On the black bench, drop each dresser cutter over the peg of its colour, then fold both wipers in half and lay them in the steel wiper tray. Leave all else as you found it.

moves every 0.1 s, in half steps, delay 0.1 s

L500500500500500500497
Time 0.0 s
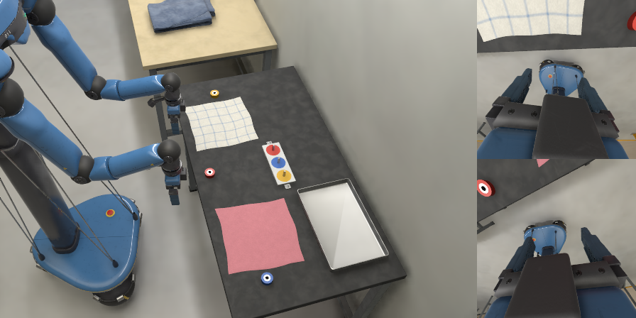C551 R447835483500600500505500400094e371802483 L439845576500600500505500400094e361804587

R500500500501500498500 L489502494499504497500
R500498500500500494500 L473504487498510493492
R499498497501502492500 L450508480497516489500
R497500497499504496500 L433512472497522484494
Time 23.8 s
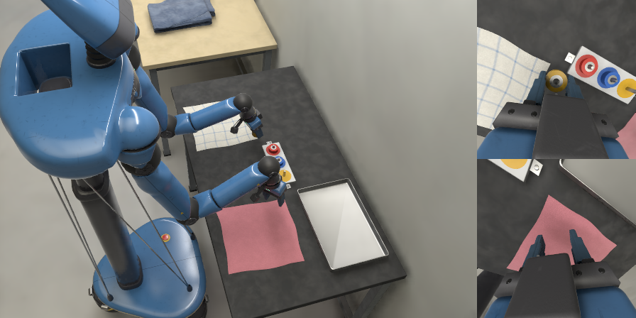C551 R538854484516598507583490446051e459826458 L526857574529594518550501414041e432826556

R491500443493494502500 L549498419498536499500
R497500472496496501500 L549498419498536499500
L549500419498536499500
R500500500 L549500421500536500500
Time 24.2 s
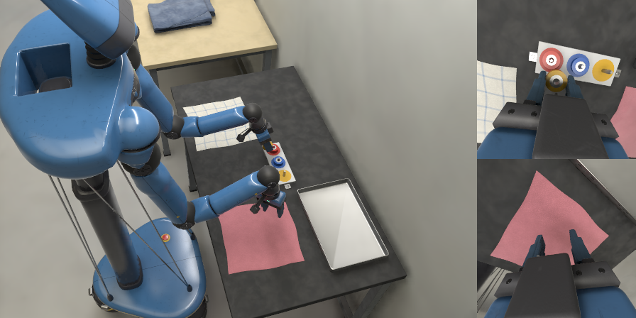C551 R536853474515599504586489450051e457827454 L537858556533594509524501403041e439824553

L549498421500534500500
L547498419499534497500
L545498420498534499500
L535498436500528500500
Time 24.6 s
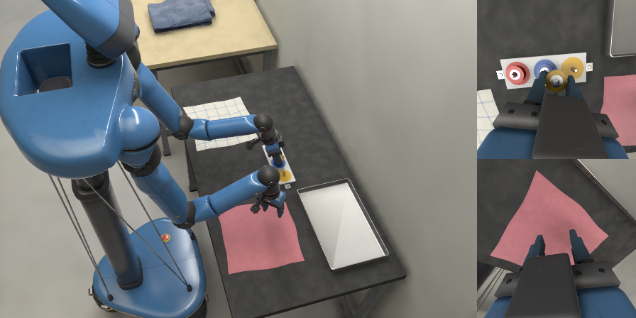C551 R537853474514599503586489450051e457827454 L548858538534594500498500400041e449819548

L527498456500520500500
R498500499 L514500477498512499500
hold
hold
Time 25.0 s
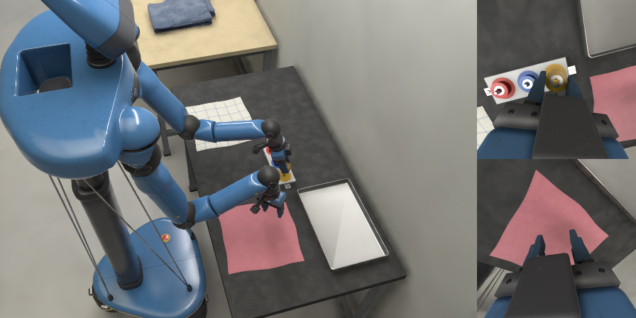C551 R536854474514599503586489450051e457827454 L553858529533594495484500401041e455815545

L497498501
hold
hold
L498516499
L497532497503500499500
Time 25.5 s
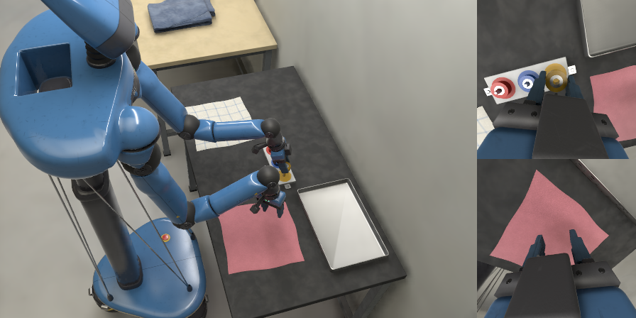C551 R536853474515599503586489450051e457827454 L553858530534594495485500401041e455815545

L496538499
L498536499
L498534499
L498530499
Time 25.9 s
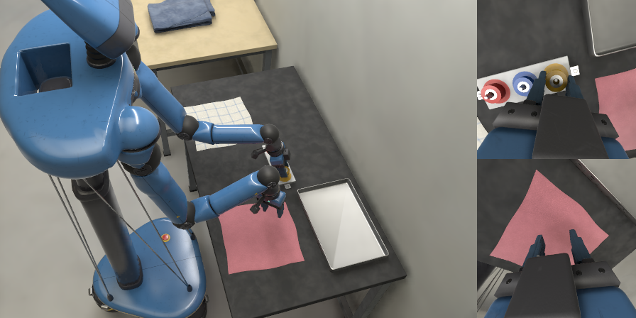C551 R536853474514599503586489450051e457827454 L552866529534594496485501401041e453816545

L498518499
hold
hold
L498500499500500500514
L498500499500500500513
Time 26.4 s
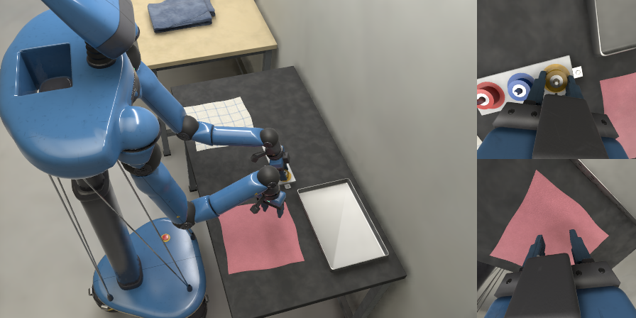C551 R536854474514599503586489450051e457827454 L552870529534594496485501401041e453816545

hold
hold
hold
L500494500
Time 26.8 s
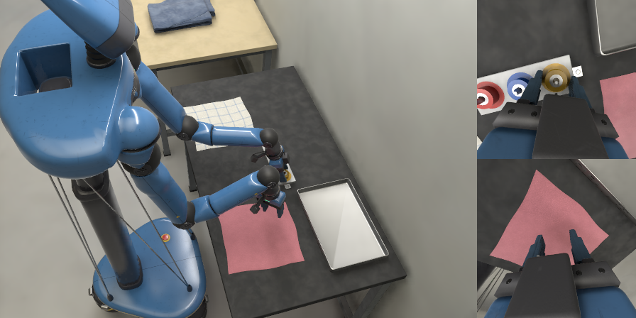C551 R536853474515599503586489450051e457827454 L552870529534594496485501401054e453817545

L500472500
L499448502500502500500
L498436508500506500500
R499500504 L494442519501512503500
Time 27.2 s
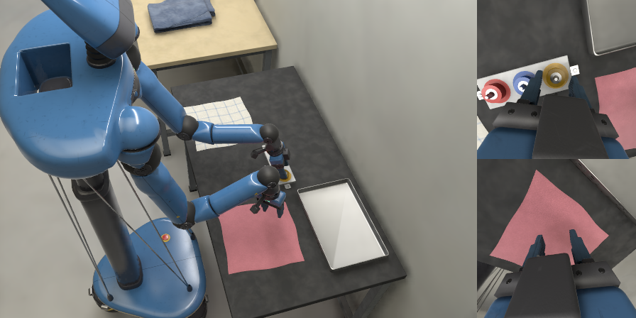C551 R536854474514599503586489450051e457827454 L552863530534594495483501401054e453816545

R496502524499496502500 L488466538504522506500
R495504549499490504500 L483490553506530506500
R492506575499482504500 L478504560508534507500
R491506594496478505500 L478506560508536507500
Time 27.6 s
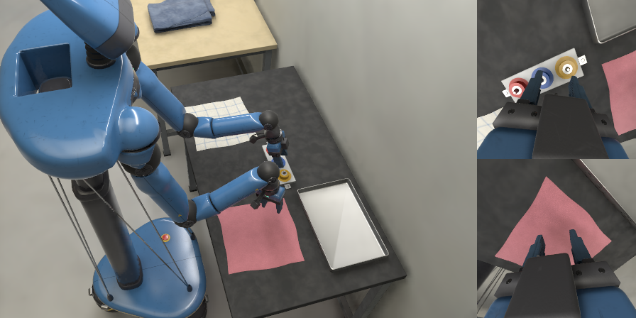C551 R536854481512599503589490455051e458827456 L549856539530595493465504406054e453817548

R489508599496478505500 L476504562508536507500
R487508599498478506500 L476502562506536506500
R487510599498478506500 L478502562508536507500
R487510599498476506500 L478504562508536509497
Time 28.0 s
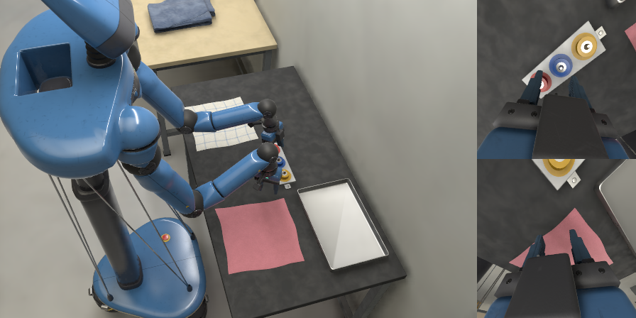C551 R533856503508600502595493471051e462824464 L544857553523597491440506420054e452817554

R489508599498476506500 L478504562508536509500
R489508599498478506500 L478502562508536507500
R489508599498478506500 L478502562508536507500
R488508595498478506500 L475504563508536507500
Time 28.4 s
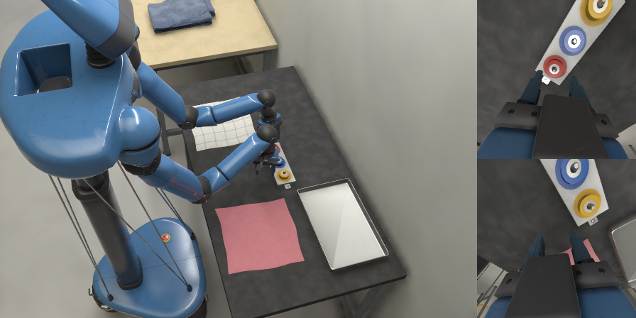C551 R531859526503600501599497488051e468820475 L539858566515599492420507440053e453817559

R490506577499482504500 L476502562508536507500
R493504554499488502500 L478502562508536507500
R497500528502494501500 L478502562508536507500
R498498508502498501500 L478502562508536507500
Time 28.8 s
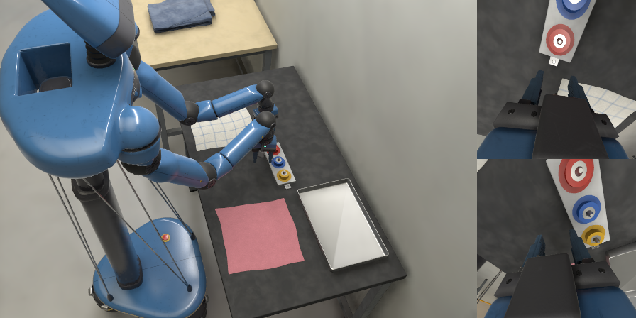C551 R529860541500600499600500500051e472813485 L534859581507600494406505465051e453816564

L478502562508536507500
L478502560508536507500
L481502551506530506500
L488500538505520504500
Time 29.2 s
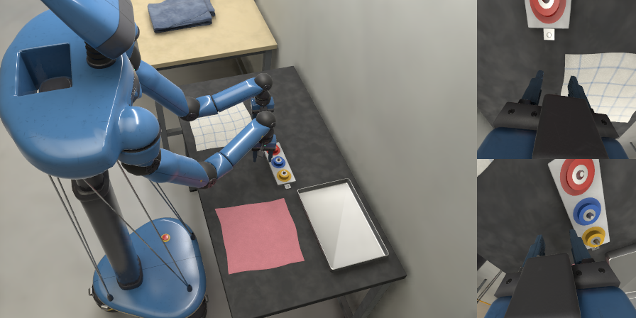C551 R529860541500600500600500501051e472813486 L529860594501600499400501492051e454815569

L494498519504510501500
hold
L500500500500500500500
hold
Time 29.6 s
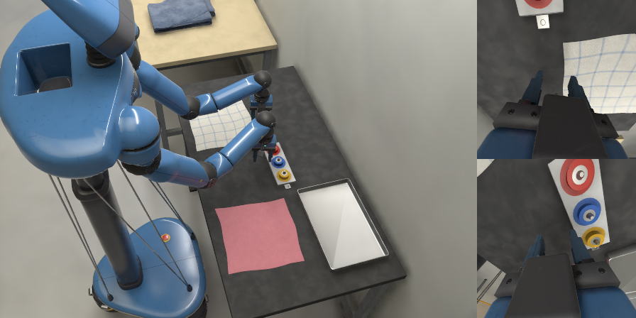C551 R529860541500600500600500501051e472813486 L528860598500600500400500499051e454814570

R500500500
B499501501
B495504510
B488510527
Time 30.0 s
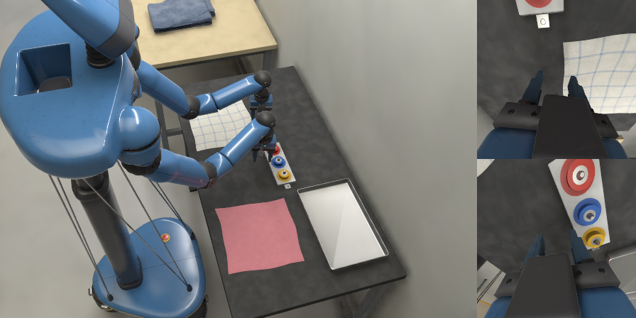C551 R528860542500600500600500501051e472813486 L527860599500600500400500498051e454814571

B480515544
B475519555
B473521559
B474520556
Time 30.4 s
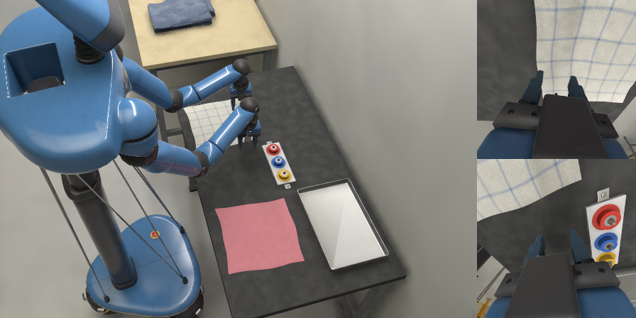C551 R510860564500600500599500515051e464813498 L501860620500600500401500484051e435814580

B479516546
B487510530
B495504512
hold
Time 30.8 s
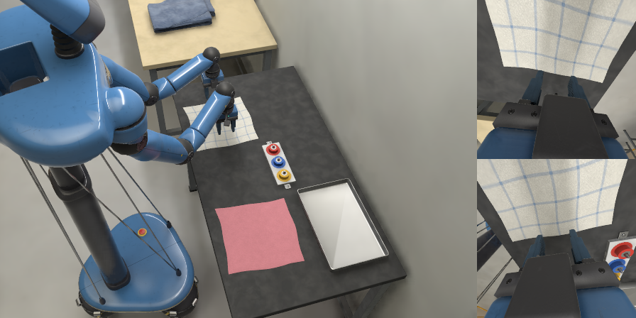C551 R490860580501600500596500527051e451813511 L474859635501600500404501472051e412814588

hold
hold
hold
hold
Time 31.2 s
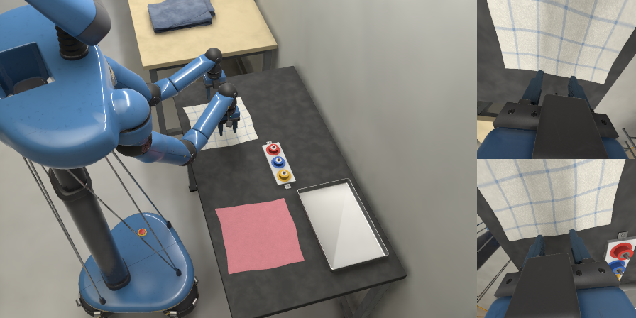C551 R492860580500600500596500527051e451813511 L477860634500600500404500473051e412814588

L496498499
hold
hold
hold
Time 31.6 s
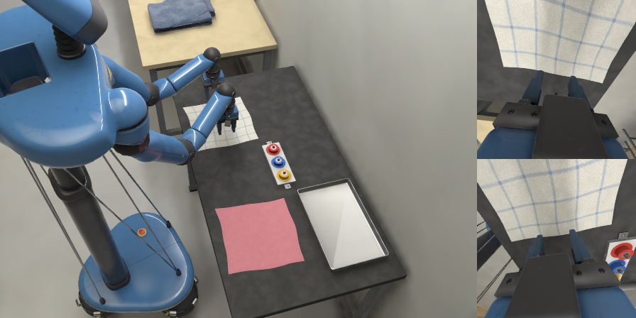C551 R491860580500600500596500527051e451813512 L476860634500600500404500473051e411814588

R500522500500496500500 L499524497500496500500
R498546499500490500500 L496546494500492500500
R499554497500490500500 L494554492500490500500
R501552498500492500500 L497552495500492500500
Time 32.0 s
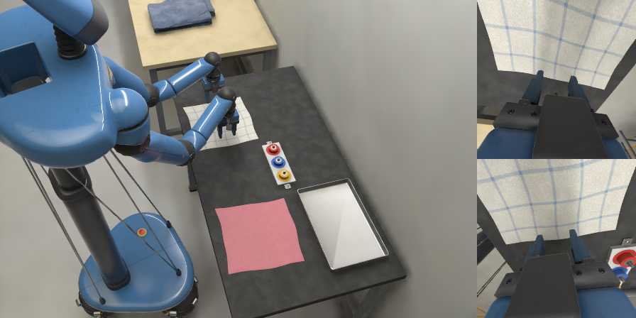C551 R491867580500600500595500531051e451813511 L475866634500600500405500469051e411815588

R503544499 L499546496500496500500
R502532501 L501534498
R500516500 L500518500
R498504499
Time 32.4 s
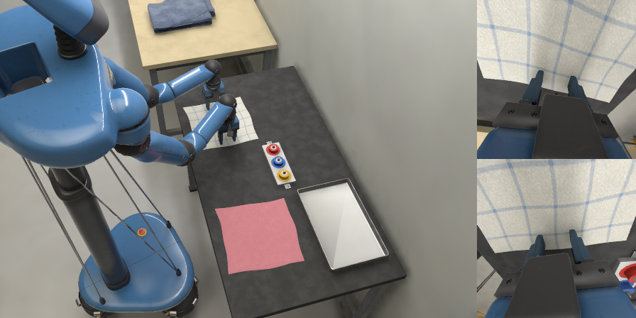C551 R492875580500600500594500534051e451813511 L475875633500600500406500466051e410816587

hold
hold
R498506499500500500493 L498506499500500500493
R498506499500502500490 L498506499500500500490
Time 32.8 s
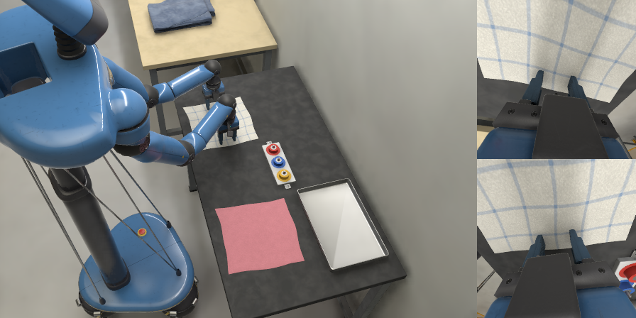C551 R492875580500600500594500534051e451813511 L475875633500600501406500466051e410816587

hold
L498506499500502500490
R500506500500502500490
R500506500500502500490 L500506500498502499490
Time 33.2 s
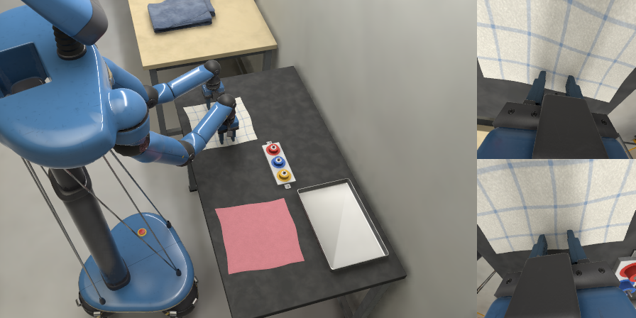C551 R492875579500600500594500533036e451813511 L475875633500600501406501467042e410816587

R500506500500502500493 L501506503497502501490
R500506500500502500490 L501506503500502500490
hold
R502506501500502500490 L498506499500502500490
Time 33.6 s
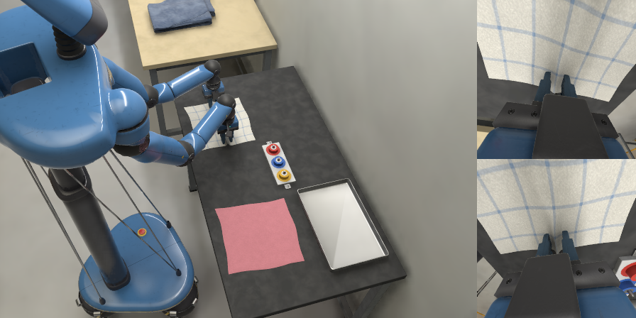C551 R491875579500600500595500532024e451814511 L475875633500600501405501468024e410816587

hold
R500506500500502500492 L498508499499502502493
hold
hold
